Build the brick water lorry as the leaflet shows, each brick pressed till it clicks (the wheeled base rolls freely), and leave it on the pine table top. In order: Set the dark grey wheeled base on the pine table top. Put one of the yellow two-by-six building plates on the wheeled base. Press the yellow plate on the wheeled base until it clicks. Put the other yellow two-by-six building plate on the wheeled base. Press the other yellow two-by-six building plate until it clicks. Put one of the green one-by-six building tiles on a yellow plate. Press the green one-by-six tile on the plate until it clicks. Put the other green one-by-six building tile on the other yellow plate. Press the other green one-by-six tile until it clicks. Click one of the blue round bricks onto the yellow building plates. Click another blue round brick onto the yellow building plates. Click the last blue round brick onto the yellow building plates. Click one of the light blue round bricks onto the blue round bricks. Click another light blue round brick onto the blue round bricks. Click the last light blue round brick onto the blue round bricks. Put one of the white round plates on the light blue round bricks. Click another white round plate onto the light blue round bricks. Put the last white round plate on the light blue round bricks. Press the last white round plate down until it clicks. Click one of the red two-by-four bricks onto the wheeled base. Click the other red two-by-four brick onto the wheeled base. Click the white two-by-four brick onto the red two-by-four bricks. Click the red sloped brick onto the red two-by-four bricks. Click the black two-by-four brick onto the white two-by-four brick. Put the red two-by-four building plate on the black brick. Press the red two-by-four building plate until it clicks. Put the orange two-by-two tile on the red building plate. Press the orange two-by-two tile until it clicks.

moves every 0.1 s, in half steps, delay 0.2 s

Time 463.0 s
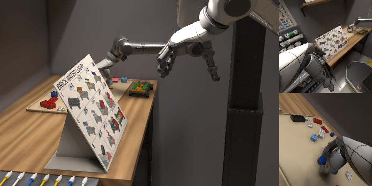C517 R455637700500600500402500480041t514522634i526578635m507580635r489544571e568583712 L531559482515594530590500456104t509510633i525388635m506387635r489387631e612545501

Rt501503500i500496500m500496500
Rt501503500i500496500m500496500
Rt501503500i500496500m500496500
Rt501503500i500496500m500496500
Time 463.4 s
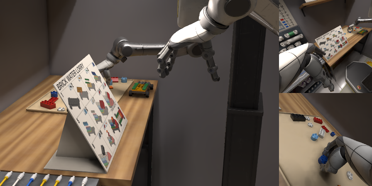C517 R455638700500600500402500480032t515526634i526573635m507575635r489544571e568583711 L531559482515594530590500456104t509510633i525388635m506387635r489387631e612545501

Rt501504500i500495500m500496500
Rt500499500i500501500m500496500
Ri500501500m500496501
Rm500499501
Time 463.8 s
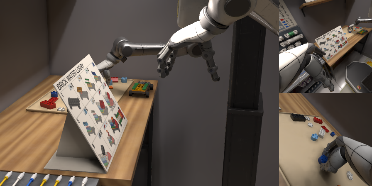C517 R455638700500600500402500480027t515527634i526570636m507570635r489544571e568583711 L531559482515594530590500456104t509510633i525388635m506387635r489387631e612545501

Rt501513498i499493499m500497499r500500499
Rt502524494i498487497m500493496r500500497
Rt502521495i499489497
R502488501t502524493i498486496m500490496r500500497
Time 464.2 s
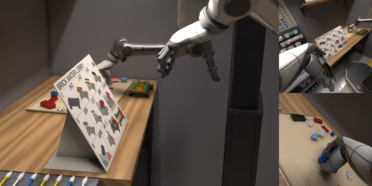C517 R455638700500600500402500480025t515528634i526570636m507569636r489544571e568583711 L531559482515594530590500456104t509510633i525388635m506387635r489387631e612545501

R503468503t502526491i498485495m499489495r500500497
R523450501499506502500t502526491r500500497
R548440500499516502500t503527491i497484495m499488495r500500497
R578450499500522500500t503529490i497482494m500487495r500501497
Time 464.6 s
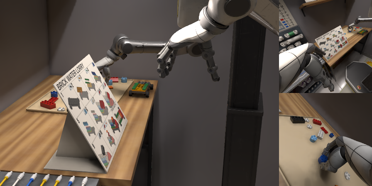C517 R455633700500600500402500481023t515530634i526570636m506568635r489544567e568583712 L531559482515594530590500456104t509510633i525388635m506387635r489387631e612545501

R600470498500524500500t503533488i497480493m500485494r500501497
R613486498500524500500t504536485i497478492m500484493r500501497
R616494498500526500500t504537485i496478492r500501497
R613500498500526500500t504537484
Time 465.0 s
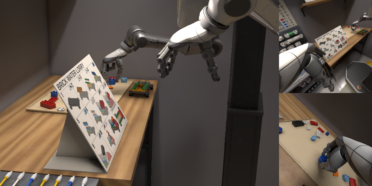C517 R472624699499600500400499497022t515530634i527569636m506568635r489545563e584583709 L531559482515594530590500456104t509510633i525388635m506387635r489387631e612545501

R607504496498522499500t504537485m499484492r500501499
R586510499498518499500t504536485r500501499
R561518500500512500500t504536485
R534518501t504536485
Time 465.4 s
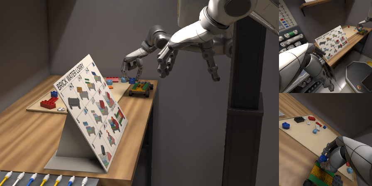C517 R495623699498600500401498514022t515530634i527569636m507568635r489546561e608581697 L531559482515594530590500456104t509510633i525388635m506387635r489387631e612545501

R514510502501502498500t504536485
Rt504536485
Rt504536485
Rt504536485
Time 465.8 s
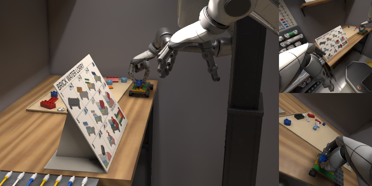C517 R500625699498600501402498518022t515530634i527569636m507568635r489546560e616579691 L531559482515594530590500456104t509510633i525388635m506387635r489387631e612545501

R504502501t504536485
Rt504536485
Rt504536485
Rt504536485
Rt504536485
Rt504536485
Rt504536485
R503508503496504499500t504536485
R503516505491510498500t504536485
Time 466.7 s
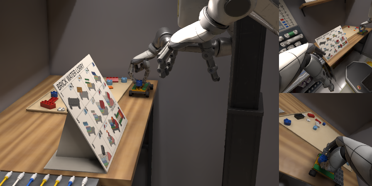C517 R501625699499600501402499518022t515530634i527569636m507568635r489546560e616579691 L531559482515594530590500456104t509510633i525388635m506387635r489387631e612545501

R503518505491510498500t504536485
R505514504t504536485i495477491
R503510503t504536485
Rt504536485
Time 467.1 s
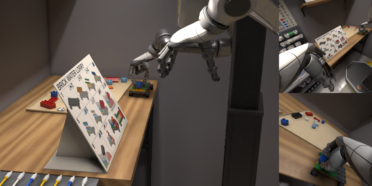C517 R501627699500600496403501523022t515530634i527569636m507568635r489546560e615580690 L531559482515594530590500456104t509510633i525388635m506387635r489387631e612545501

R503504500t504536485
Rt504536485
Rt504536485
Rt504536485
Rt504536485
R503504503t504536485
R503508503t504536485
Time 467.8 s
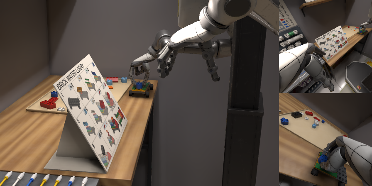C517 R501628699500600496403501523022t515530634i526570636m506568635r489546560e615580690 L531559482515594530590500456104t509510633i525388635m506387635r489387631e612545501

R502514501503500500500t504536485
R501518498507500498500t504536485
R503522500508500497500t504537485m500485493
R502526501t504537485
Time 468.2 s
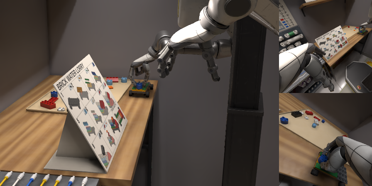C517 R501629699500600497403501523022t515530634i526569636m506567634r489546560e615580689 L531559482515594530590500456104t509510633i525388635m506387635r489387631e612545501

R503524503t504537485i496478492
Rt504538484i496480493m499485493
Rt504538484
Rt504538484
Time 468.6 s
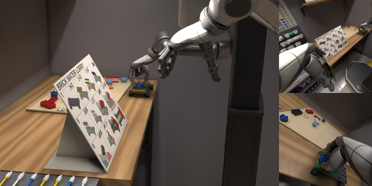C517 R501630699501600500403501523022t515529634i526568635m507567634r489546560e614581688 L531559482515594531590500456104t509510633i525388635m506387635r489387631e612545501

Rt504538484
R504522501498502499500t502524493i498488497m500491497
R505516504494502500500t500504499i500498499m500498499
R505508504492500501500t500499500i500501500m500501500
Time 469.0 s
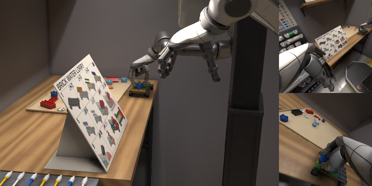C517 R501630699500600500403500523022t515529634i526568635m507567634r489546560e614581688 L531559482515594530590500456104t509510633i525388635m506387635r489387631e612545501

R505502504493500499500
R506496502t500500499i500501500m500501500
Rt500500499i500501500m500501500
Rt500497500i500504500m500505500
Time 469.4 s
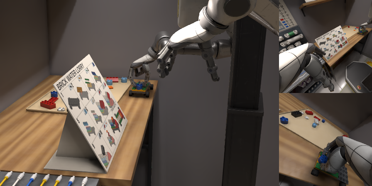C517 R501630700500600495403501524027t515526634i526570635m507568634r489546560e615581689 L531559482515594530590500456104t509510633i525388635m506387635r489387631e612545500

R502502501t499494501i499509500m500510501r500498504
Rm500510501r500497507
Rt500498500m500506501r500497507
R503500500t500501500i500501500r500499506
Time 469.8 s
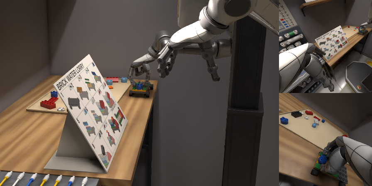C517 R501629700501600495403502524037t514522634i526576635m507575635r489545562e615580690 L531559482515594530590500456104t509510633i525388635m506387635r489387631e612545501

R503488500t500499500i500502500m500503500r500500505
R501474498t499495500i500505500m500506500
R487470478502498501500
R470472449502496501500
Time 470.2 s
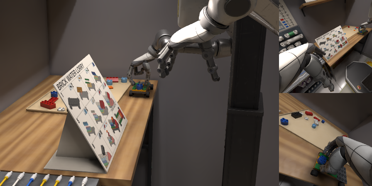C517 R501627699500600495403501524043t514521634i526580635m507580635r489543570e615580690 L531559482515594530590500456104t509510633i525388635m506387635r489387631e612545501

R451484420502494501500t500499500
R438496400502492501500
R434508391501492498500
R434514391501492498500
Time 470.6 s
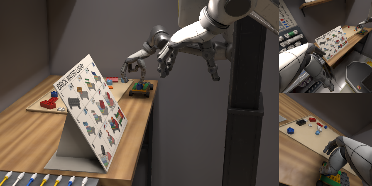C517 R493622686500600497402500521052t513517634i525584635m507585635r489543571e608585686 L531559482515594530590500456104t509510633i525388635m506387635r489387631e612545500

R432518390502490501500e401530464
R434518391502490501500e398520495
R435520395502492501500e392514514
R440520399502492501500e389510517
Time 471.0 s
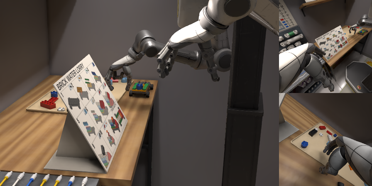C517 R477625662500600499401501514051t513517634i525584635m507585635r489543571e591593675 L531559482515594530590500456104t509510633i525388635m506387635r489387631e612545501

R454526422502492501500e406504516
R471532451e430500519
R487526478e457498515
hold
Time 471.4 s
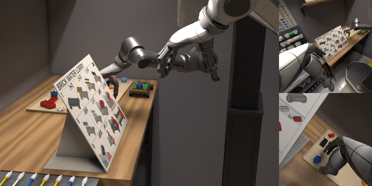C517 R465629643500600501400500509051t513517634i525584635m507585635r489543571e572595677 L531559482515594530590500456104t509510633i525388635m506387635r489387631e612545501

R503504503
hold
hold
hold
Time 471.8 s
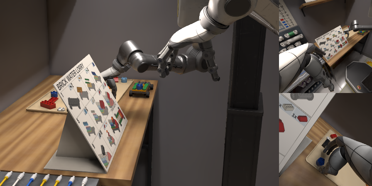C517 R464632641500600500400500509051t513517634i525584635m507585635r489543571e569594679 L531559482515594530590500456104t509510633i525388635m506387635r489387631e612545501

hold
hold
R505512504t501503500i500497500m500497500
R503524505t501505500i500495500m500495500
R502530504t501505500
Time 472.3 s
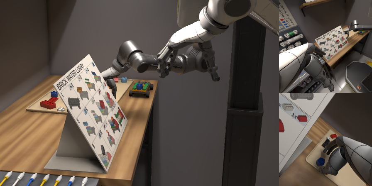C517 R464632641500600500400500509051t513517634i525584635m507585635r489543571e569594679 L531559482515594530590500456104t509510633i525388635m506387635r489387631e612545501

R502526501t501504500i500495500m500495500
R504518501t501504500i500495500m500495500
R504510501t501504500i500495500m500495500
R503506503t501504500i500495500m500495500
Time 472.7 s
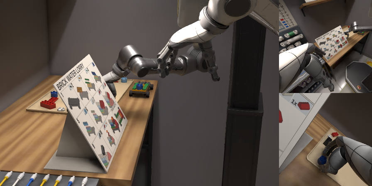C517 R464637642500600500400500509041t514522634i525579635m507580635r489543571e570594679 L531559482515594530590500456104t509510633i525388635m506387635r489387631e612545501

Rt501504500i500495500m500495500
Rt501504500i500495500m500495500
Rt501504500i500495500m500495500
Rt500501500i500498500m500495500
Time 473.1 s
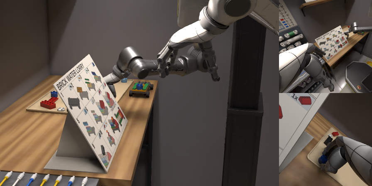C517 R464638642500600500400500509031t515526634i525573635m507573635r489543571e570594679 L531559482515594530590500456104t509510633i525388635m506387635r489387631e612545501

Rt500499500i500501500m500498500
Rt501514497i499493498m500495498r500500499
Rt503529491i498486496m500489495r500500497
R503502500t503531489i498485495m499488494
Rt502527491i498487496r500500497
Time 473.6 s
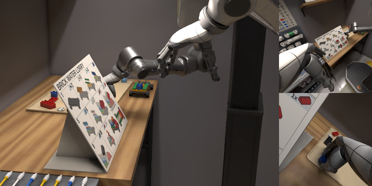C517 R464638642500600500400500509025t515528634i526570635m507569635r489543570e570594679 L531559482515594530590500456104t509510633i525388635m506387635r489387631e612545501

Rt503527491i498485495m499487494r500500497
R502498501t503528491i498484495r500500497
R503480503t503529490m500486494r500500497
R505458507t503530489r500501497
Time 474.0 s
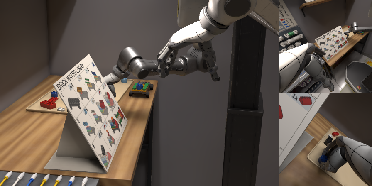C517 R464638642500600500400500509023t515530634i526570635m506568635r489544566e570594679 L531559482515594530590500456104t509510633i525388635m506387635r489387631e612545501

R517446529500504500500t503530489i497484495r500501497
R536446556500510500500t503533488i497483494m500485494r500501497e512496529
R551462582500512500500t503534487i496481494m500484493r500501498e534490543
R559476597500512500500t504537485i496480493m499483492e547484549
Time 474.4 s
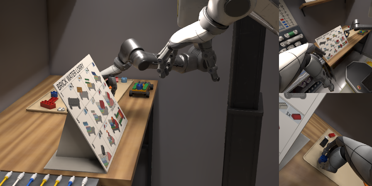C517 R466629646500600500401500511023t515530634i526569635m506568635r489544563e571594681 L531559482515594530590500456104t509510633i525388635m506387635r489387631e612545501

R563486604500512500500t504537485r500502499e554480553
R562488605500514500500t504537485e554476553
R560486604500514500500t504536485e554470550
R562486602502512501500t504536485e553466549
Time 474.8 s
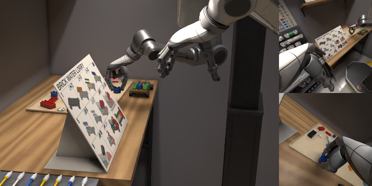C517 R479623666499600499402499520023t515530634i525570636m506568635r489546561e585590691 L531559482515594530590500456104t509510633i525388635m506387635r489387631e612545501

R563492604503512500500t503536485e554462548
R563496604501514498500t503536485e552460543
R560500601500514500500t503536485i498479492e549458541
R555504591502512501500t503536485
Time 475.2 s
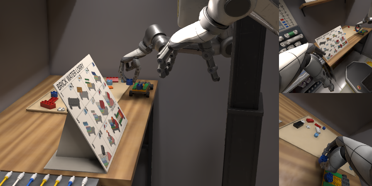C517 R491620689499600500404499529023t515530634i525570636m506568635r489547560e601582702 L531559482515594530590500456104t509510633i525388635m506387635r489387631e612545501

R543510570502508501500t503536485
R530516548t503536485
R516512525t503536485
Rt503536485
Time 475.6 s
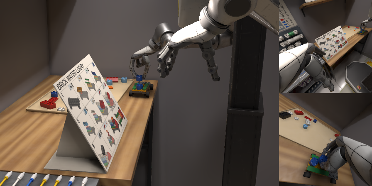C517 R501621706499600500407499536022t515530634i527569636m506568635r489547560e615572708 L531559482515594530590500456104t509510633i525388635m506387635r489387631e612545501

Rt503536485
Rt503536485
Rt503536485
Rt503536485
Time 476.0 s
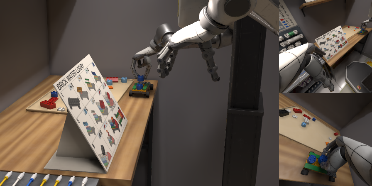C517 R502622708499600500407499536022t515530634i527569636m506568635r489547560e617570709 L531559482515594530590500456104t509510633i525388635m506387635r489387631e612545500

Rt503536485
Rt503536485
Rt503536485
Rt503536485
Rt503536485
R503506503t503536485i495479492
R504518501494502500500t502536485m500484493
R506530502489502501500t502536485
R504528501t502536485
R503518500t502536485
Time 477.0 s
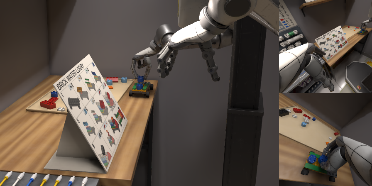C517 R503623708499600499407499537022t515530634i526570636m505568635r489547560e617570708 L531559482515594530590500456104t509510633i525388635m506387635r489387631e612545501

R501512498499500502500t502536485
R501510498t502536485
R503508500t502536485
R503506500t502536485
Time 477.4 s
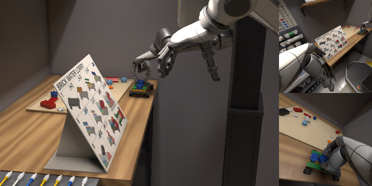C517 R503627707498600495407500537022t515530634i525570636m505568635r489547560e617571707 L531559482515594530590500456104t509510633i525388635m506387635r489387631e612545501

Rt502536485
Rt502536485
Rt502536485
Rt501536485
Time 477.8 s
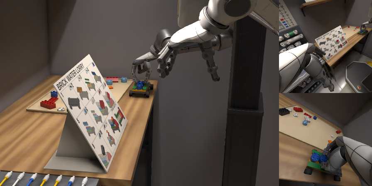C517 R503628707498600495407500537022t515530634i525570636m505568635r489547560e617571707 L531559482515594530590500456104t509510633i525388635m506387635r489387631e612545501

R503504503t501536485
R503506503t501536486
R504510501t501536486
R503514500504500498500t501536485
R503520500507500498500t501536485
R503524500t501536485
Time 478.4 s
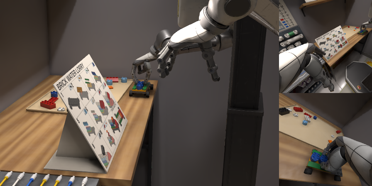C517 R503629707498600495407500537022t515530634i525569636m505568635r489547560e617571707 L531559482515594530590500456104t509510633i525388635m506387635r489387631e612545501

R503524503501502498500t501536485
R506524502t504537485i498481493m500484493
R506524502t504537485
Rt504537485
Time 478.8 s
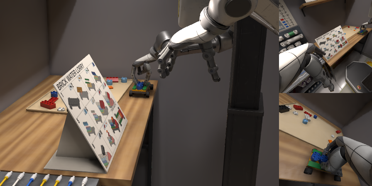C517 R502630707499600498407499537022t515529634i525569635m505567634r489547560e616572705 L531559482515594531590500456104t509510633i525388635m506387635r489387631e612545501

Rt504537485
Rt504533488i496484495m500486494
R506518502497500500500t501516496i498492498m500493498
R505512504493500502500t500499500i501500500m501500500
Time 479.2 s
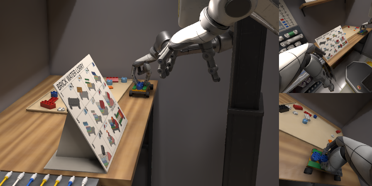C517 R502630707499600498407499537022t515529634i527568635m505567634r489547560e616573705 L531559482515594531590500456104t509510633i525388635m506387635r489387631e612545501

R505506504i501500500m500501500
R506500502497500500500i500501500
R504498501t500500499m500501500
Rt500499500i499502500m500502500
